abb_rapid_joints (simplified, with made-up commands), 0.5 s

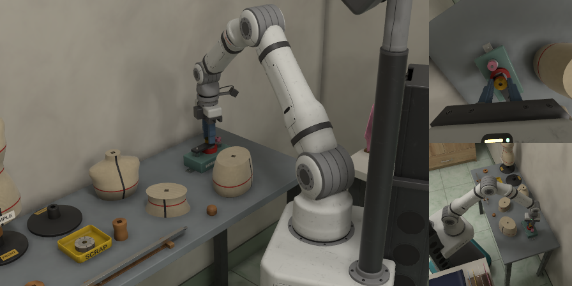R joints 41 39 93 0 49 -85, 494 -382 86, -1 1 -100, -69 72 1, 29. Torso joints 371. Base. Camera -137 1316 984, 30 -84 -45, -94 -33 -2
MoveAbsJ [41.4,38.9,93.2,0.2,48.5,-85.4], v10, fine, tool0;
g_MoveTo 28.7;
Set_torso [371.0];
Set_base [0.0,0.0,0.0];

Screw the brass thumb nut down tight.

MoveAbsJ [41.4,38.9,93.1,0.1,48.6,-21.6], v10, fine, tool0;
g_MoveTo 0.0;
